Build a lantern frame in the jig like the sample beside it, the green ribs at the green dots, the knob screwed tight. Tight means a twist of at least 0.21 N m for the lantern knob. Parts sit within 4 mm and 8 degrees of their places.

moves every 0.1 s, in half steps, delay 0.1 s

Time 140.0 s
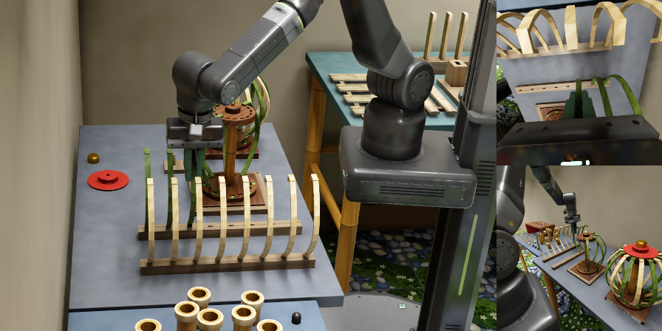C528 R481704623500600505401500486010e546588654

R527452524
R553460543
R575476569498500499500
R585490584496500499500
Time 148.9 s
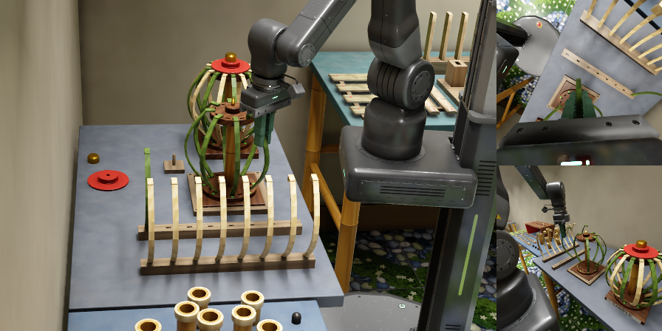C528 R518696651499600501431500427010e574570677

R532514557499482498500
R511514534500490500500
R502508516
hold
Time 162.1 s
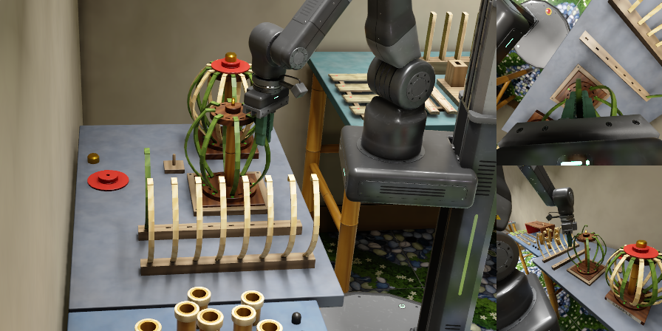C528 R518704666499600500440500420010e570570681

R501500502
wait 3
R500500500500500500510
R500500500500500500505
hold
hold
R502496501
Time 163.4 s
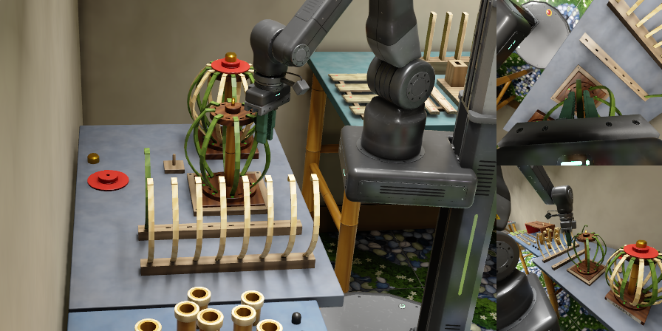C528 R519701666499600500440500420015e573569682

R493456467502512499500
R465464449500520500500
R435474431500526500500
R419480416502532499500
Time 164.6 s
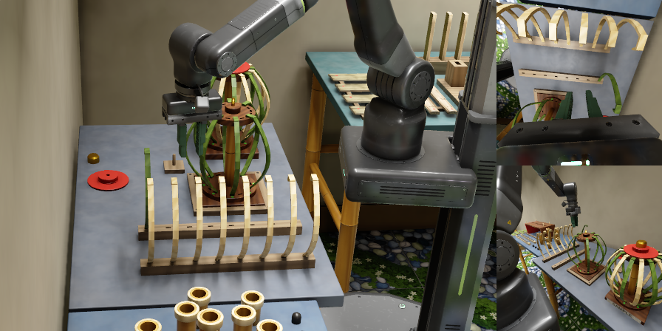C528 R476692623500600505405501470024e547587657

R425526469499518502500
R451528489499514502500
R476534511
R492540523
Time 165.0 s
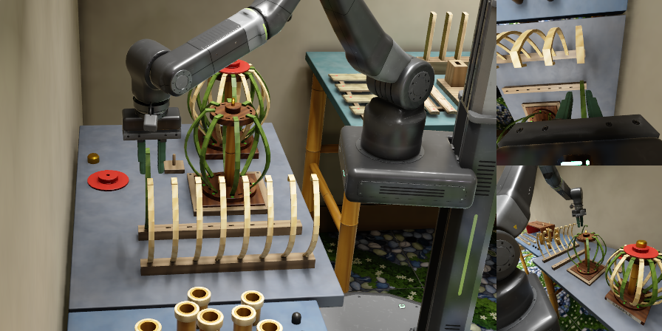C528 R459698615500600505401501485024e534600650

R500536523
R501528518501500502476
R501514510
hold
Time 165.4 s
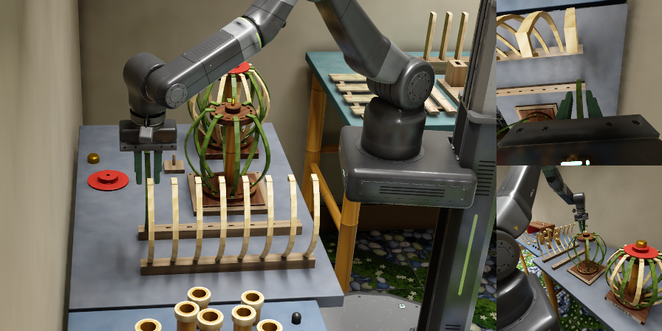C528 R458706619499600505401500486024e532602650

hold
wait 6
R503496503
hold
R503496503
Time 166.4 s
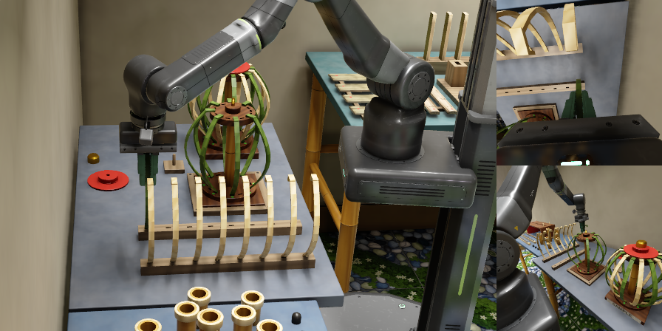C528 R458706620499600505401500486010e532602650

hold
hold
R503486503
R503472503
R502460501
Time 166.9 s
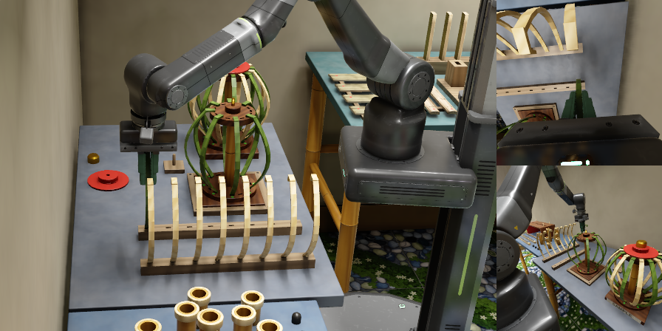C528 R458705620499600505401500486010e532601650

R505456503500494500500
R518462512499478498500
R535472523499460498500
R563480541501440496500
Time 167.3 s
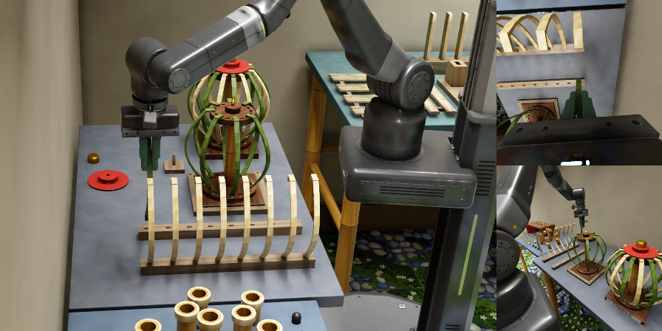C528 R459697621499600505402500479010e535597653

R589486552501424496500
R605492556499420496500
R610496555499422496500
R612498552501428496500
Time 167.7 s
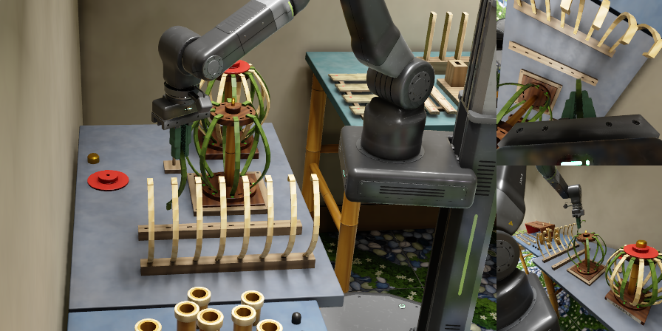C528 R476695630499600504425502433010e547585660

R612500552501432498500
R614502552499440498500
R614502552499446496500
R612502552499454496500
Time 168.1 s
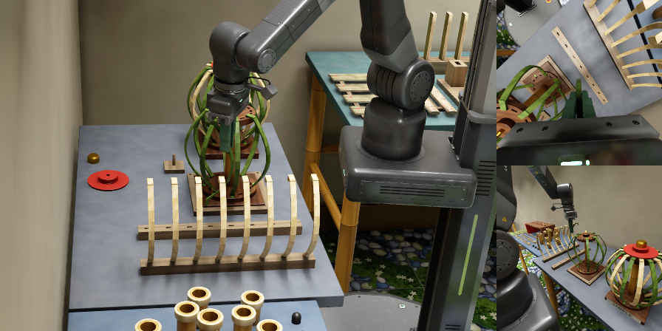C528 R500695641499600504467503406010e563575669

R609504557498460499500
R602502568498470499500
R589500581498478499500
R564500598498486499500
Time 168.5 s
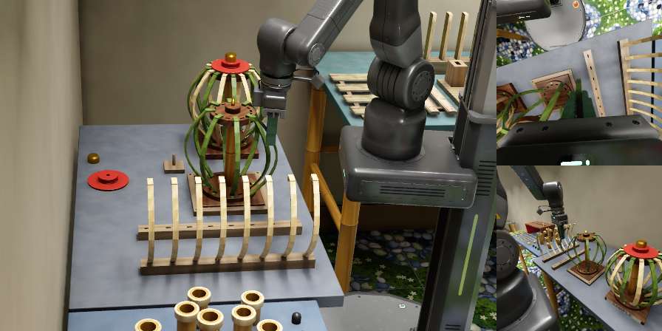C528 R523696653499600502497502400010e578568681

R538500610498488499500
R513502606499488498500
R494506593502488499500
R486510562502490499500
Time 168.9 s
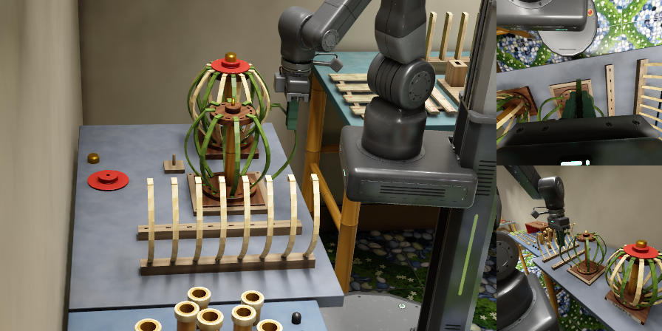C528 R533696675499600499508499400010e589566693

R484510533502492499500
R487506514
R495502504501498502500
hold
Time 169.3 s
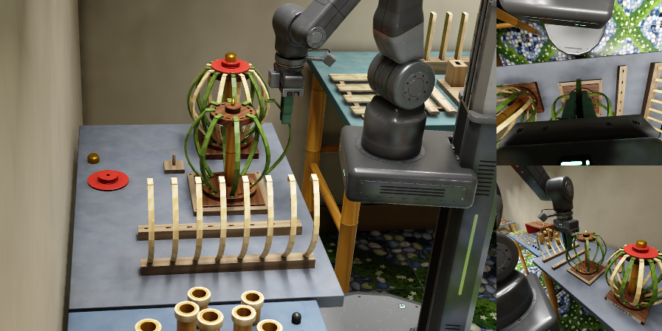C528 R530698684500600500514500401010e586566693

R500500500
hold
hold
R498500501
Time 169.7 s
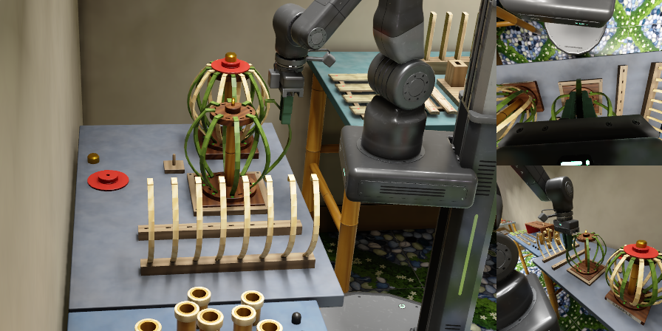C528 R530698684499600500514500401010e586566693

R498502499
R498502499
hold
hold
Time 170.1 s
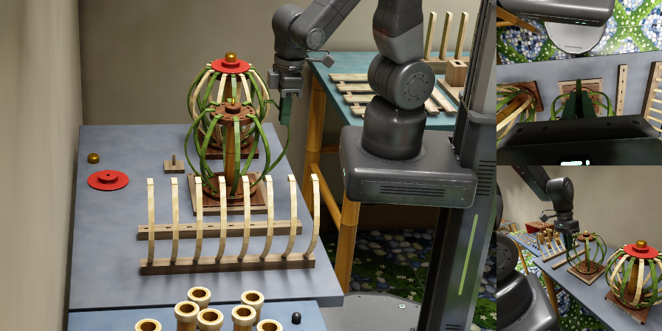C528 R530699684499600500514500401010e585566692

hold
R496500499
R491500498
R489500499
R490500501
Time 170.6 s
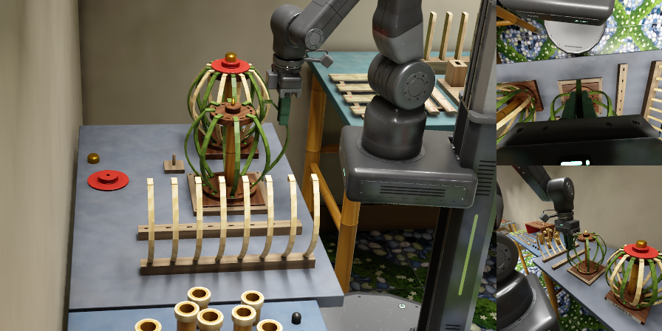C528 R529699684499600500514500401010e584566692

R489500499
R487500499
R487502499
R489502499
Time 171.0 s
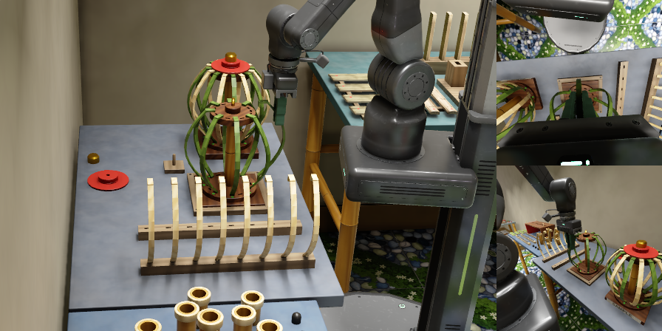C528 R526699683499600500514500401010e582566691

R489500499
R489500499
R489500499
R491500498
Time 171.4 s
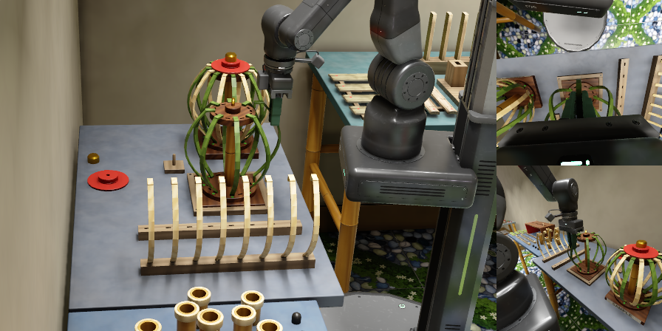C528 R524699683499600500514500401010e580567690

R494502500
R496504501
R498504501
R500504500
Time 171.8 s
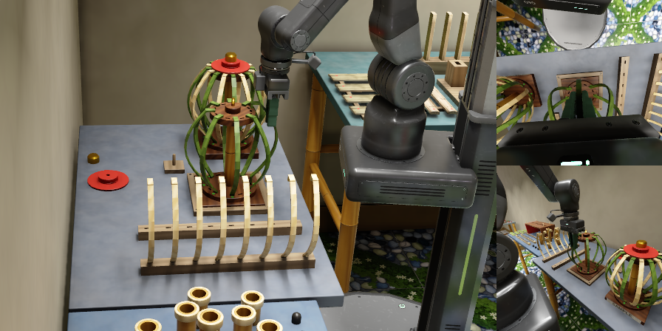C528 R522700683499600500514500401010e578567690

R502504501
R502504501
R500502500
R499504498
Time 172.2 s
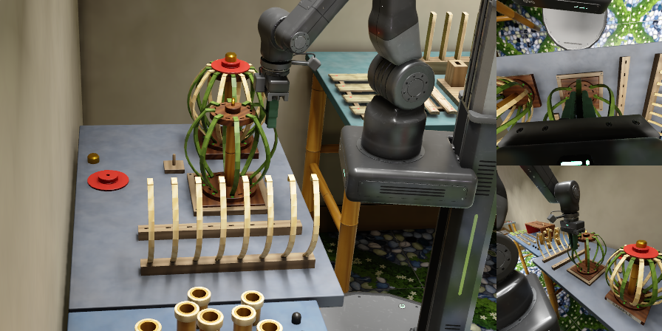C528 R522701683499600500514500401010e577567689

R500504500
R500506500
R501508502
R501508502
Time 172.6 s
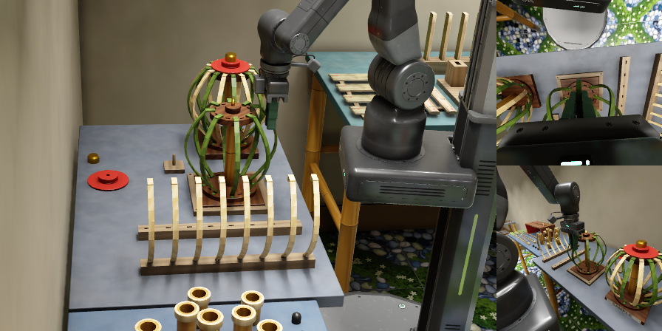C528 R522702683499600500514500401010e576568689

R500510500
R500508500
hold
hold
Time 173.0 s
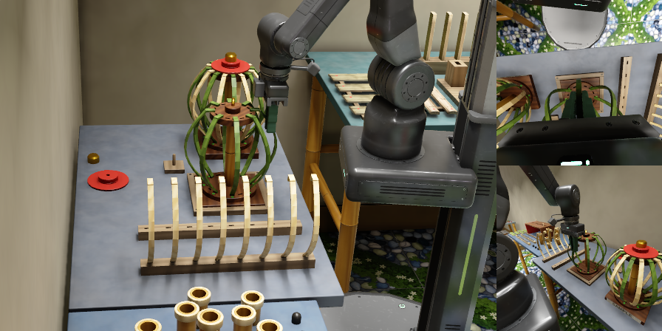C528 R522704683499600500514500401010e574568688

hold
hold
hold
R502498501
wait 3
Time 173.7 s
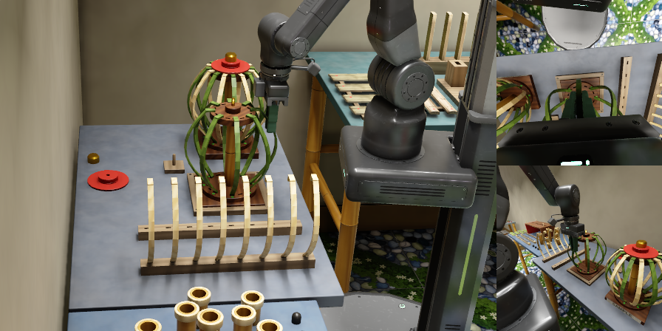C528 R522703683499600500514500401010e574568688

R500500500500500500510
R500500500500500500505
hold
hold
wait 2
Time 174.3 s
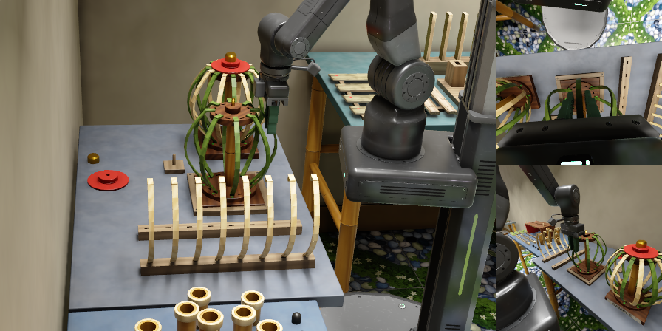C528 R522703683499600500514500401015e574568688

R502498501
R509486502
R515474502
R521462502
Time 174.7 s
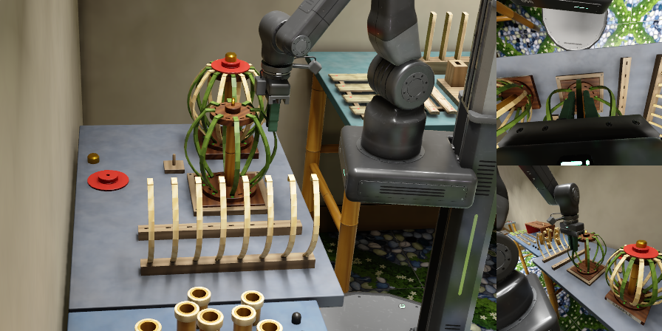C528 R523701683499600500514500401015e576568689

R525456499500504500509
R527458476500512500500
R526468445500522500500
R525474410501530498500
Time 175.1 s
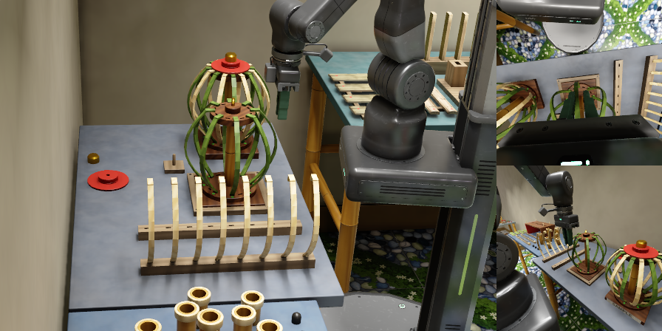C528 R529693680498600500508500400015e588566693

R523476388501538498500
R524478375500544500500
R523478373500546500500
R523476373500550500500
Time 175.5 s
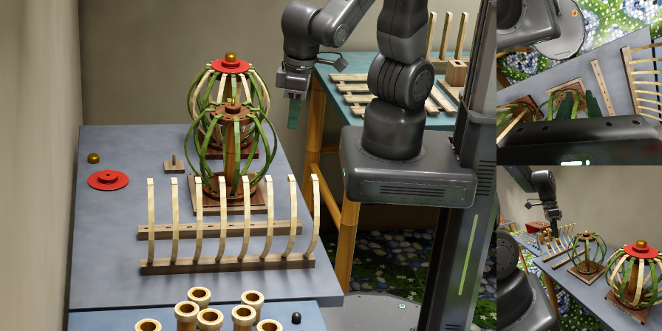C528 R534688656499600502479502402024e591566692

R523476371500554500500
R523478371498558501500
R523484371498562501500
R521498372500568500500
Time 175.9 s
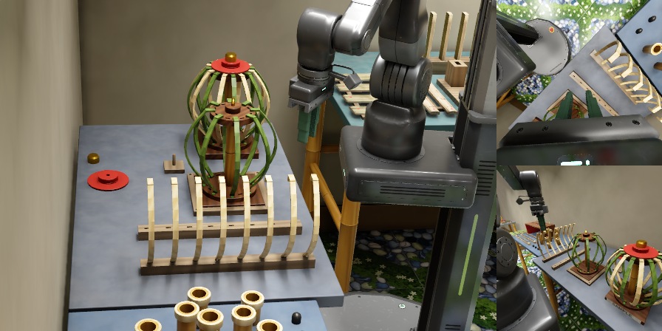C528 R538683629499600503442502418024e588567682

R519516372501572502500
R515540380501572502500
R512558393501568502500
R507564426499560502500
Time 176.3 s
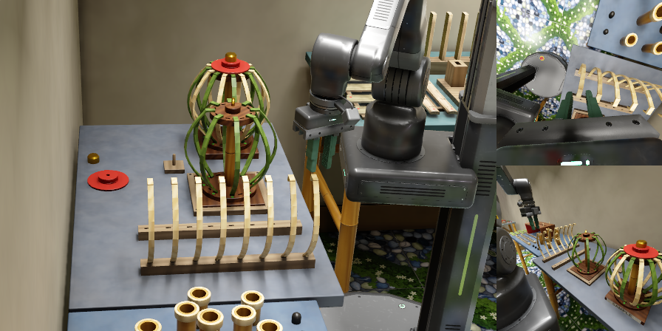C528 R542688602499600505409501458024e584572663

R502564462499548502500
R499558498498528501500
R497552518
R496540524498502501500
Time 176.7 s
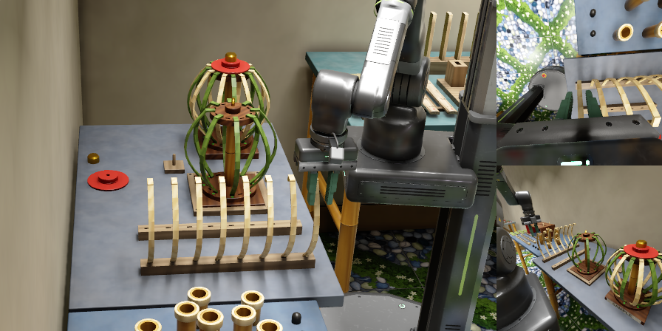C528 R543701596499600506401500485024e580578649

R497530519498502501476
R499516511
R500506506
hold
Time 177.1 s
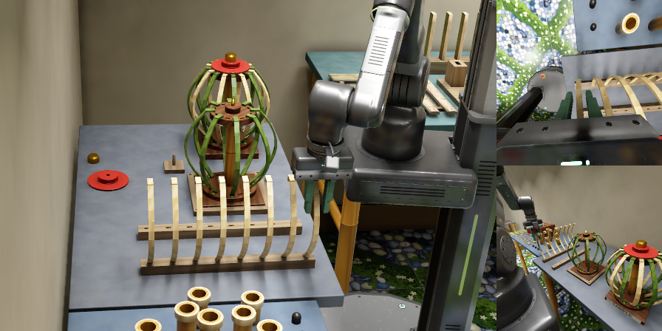C528 R542706599499600505401500486024e579580647

hold
hold
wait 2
R500486500
R500472500
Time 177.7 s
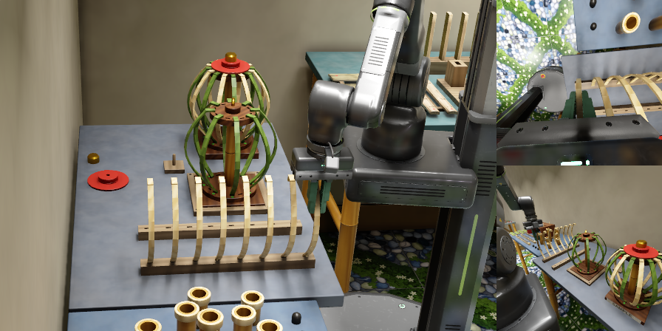C528 R542706599499600505401500486010e578580647

R501458502500502500500
R501456504500508500500
R502462506500530500500
R501468512499554502500
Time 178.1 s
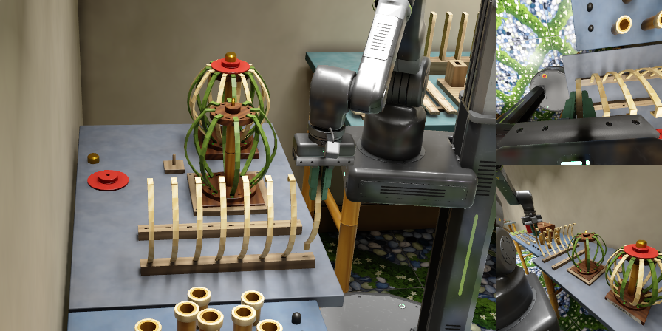C528 R542698599499600505400500491010e580577652

R502472531499576504500
R506474552499590504500
R506480573499596504500
R503484588499598504500
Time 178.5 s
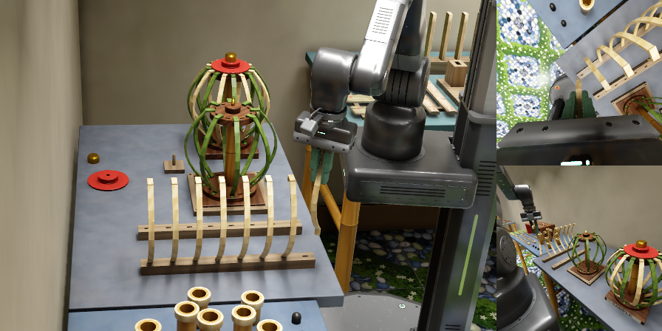C528 R543692607499600504412497548010e582573660

R503486601499598502500
R500486606497598503500
R497486611497598505500
R495484611499600504500
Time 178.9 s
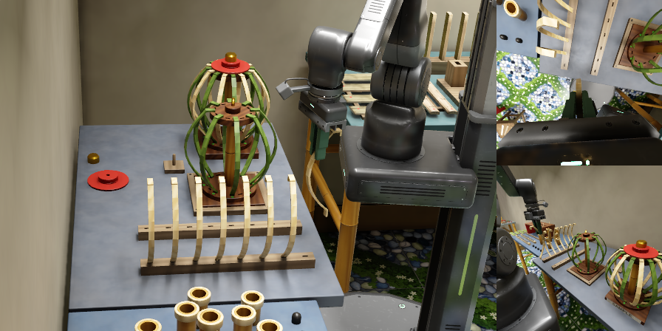C528 R543690628500600503467497594010e586568676

R495482611499600502500
R493482612499598502500
R493482612499598502500
R493482612501598502500
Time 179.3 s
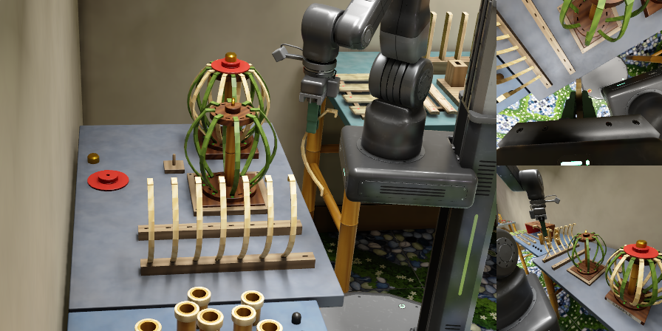C528 R542686652500600501539499592010e594565693

R495484609501598502500
R494488607501598502500
R491492604501598502500
R490498600500598500500
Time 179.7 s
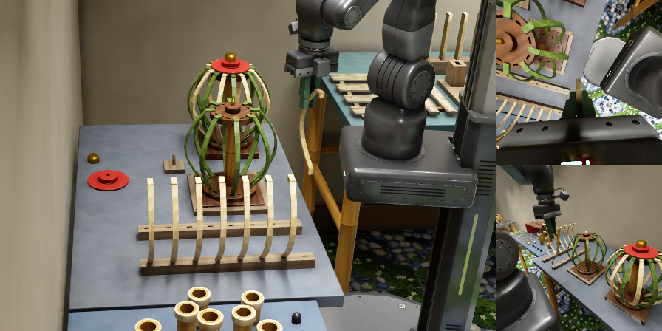C528 R541683675500600500591500542010e605566705

R486508591500600500500
R480518580500600500500
R473532561502598499500
R464542543502596501500
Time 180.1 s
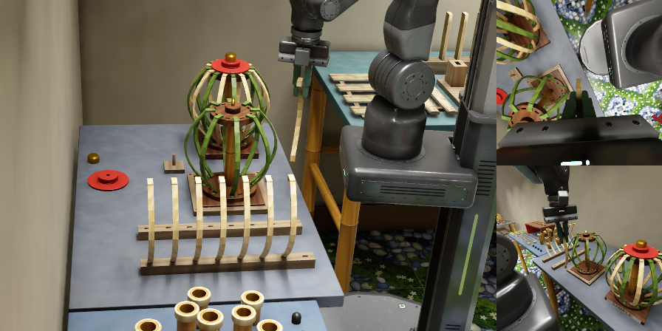C528 R538686693500600499595500469010e608566702

R456552520502588501500
R455554502501578502500
R463542494500556500500
R477528492500534500500
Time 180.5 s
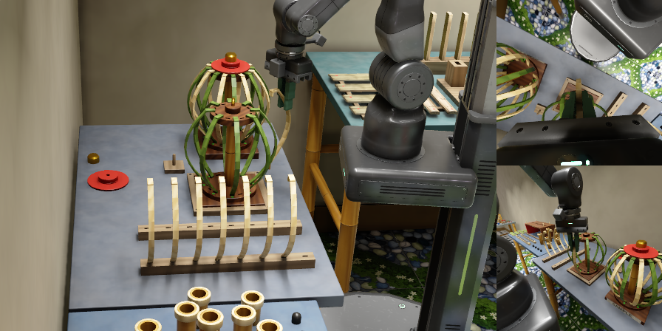C528 R530696697500600500560500420010e590565696

R490514494501516502500
R497504497
hold
hold
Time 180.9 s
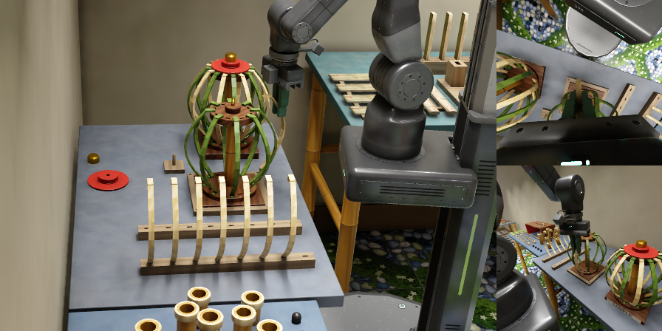C528 R528699696499600500551501414010e583566694

hold
R498500499
R493500498
R490500494
R490500494
